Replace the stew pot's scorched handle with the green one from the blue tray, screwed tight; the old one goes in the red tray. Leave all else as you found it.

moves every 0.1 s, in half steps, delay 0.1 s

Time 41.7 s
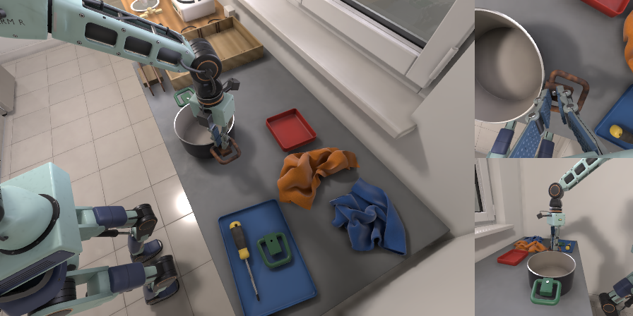C559 R478642352500600501578500438013e408527324

R498504500500530500500
hold
R498504500
hold
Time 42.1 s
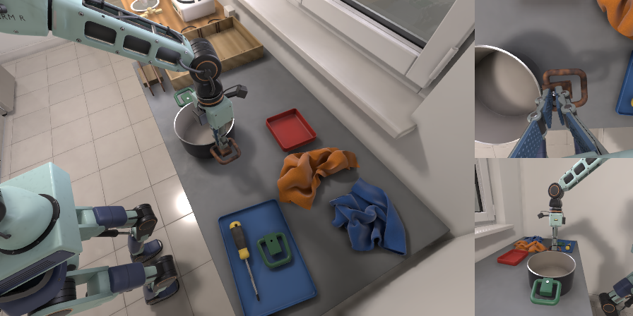C559 R478642352501600501562500422008e407527325

hold
hold
hold
R498504500500478502500
R498504502500440502500
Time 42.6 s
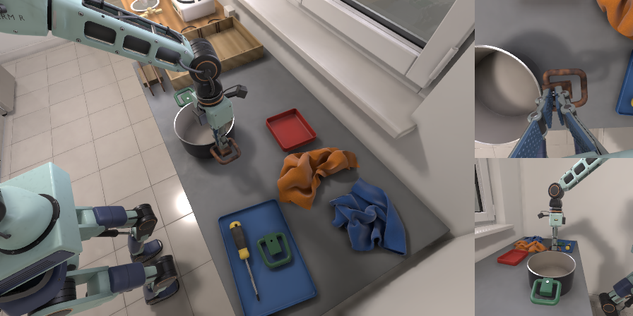C559 R478642352501600501567500426007e407527325

R498502502500416502500
R498502502500406500500
R498502502500404500500
R498502502500404502500
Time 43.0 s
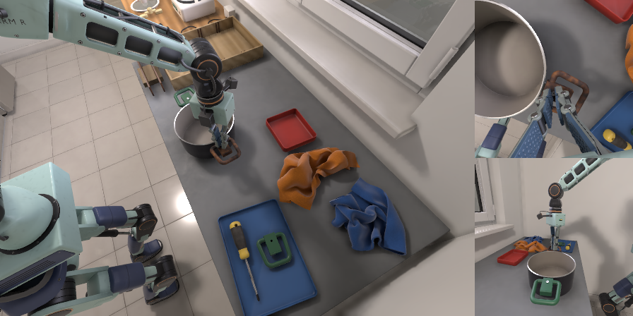C559 R478642352501600500598499482007e409526321

R498502502502406502500
R496504501502404502500
R496504501502404502500
R496502501500404502500
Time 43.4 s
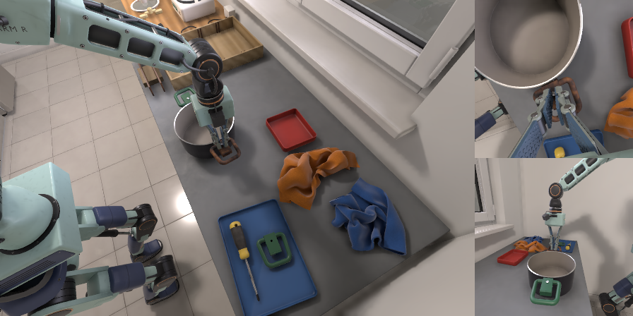C559 R478642351501600500587499549007e412526316

R498502502500406502500
R498502502500404502500
R498502502502404502500
R498502502502406502500
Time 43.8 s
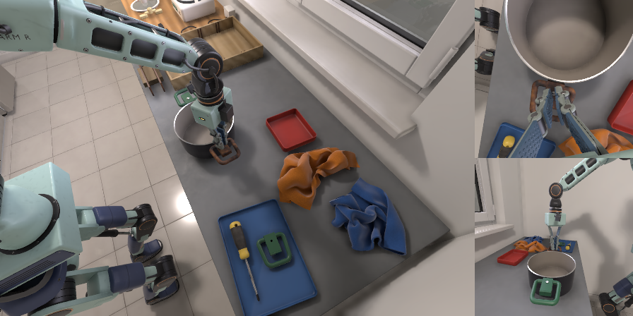C559 R478642352500600500535500594007e414526312

R498502502500406500500
R498502502500406500500
R498502502500406502500
R498502502502404502500
